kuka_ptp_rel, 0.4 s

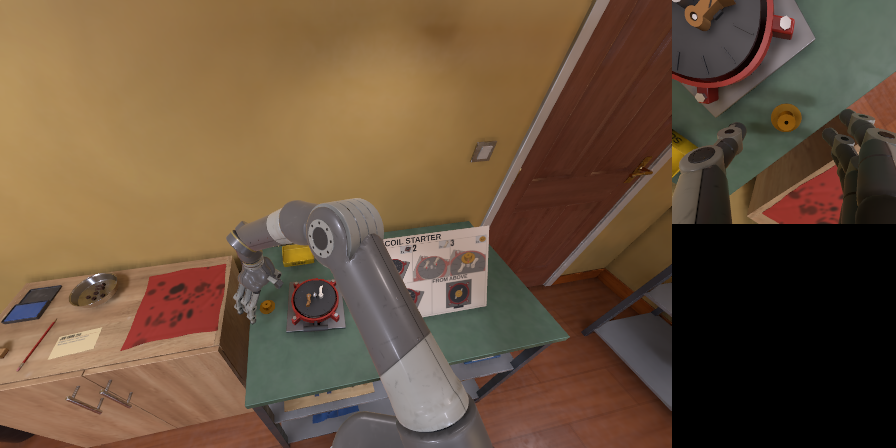R joints -34 53 23 80 -39 60 -106, 490 486 67, 0 0 -100, -89 45 0, 107, tips 0 -65 182, 30 83 180, 0 65 183, -30 83 180. Torso joints 794. Base. Camera 23 169 851, 74 10 -66, 14 -99 0

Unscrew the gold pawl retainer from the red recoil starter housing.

GRIP(151.7)
SET_thumb({thumb_x 0.0, thumb_y -5.3, thumb_z -1.2})
SET_index({index_x 0.0, index_y 5.8, index_z -4.5})
SET_middle({middle_x 0.0, middle_y 8.7, middle_z -2.4})
SET_ring({ring_x 0.0, ring_y 14.2, ring_z -9.5})
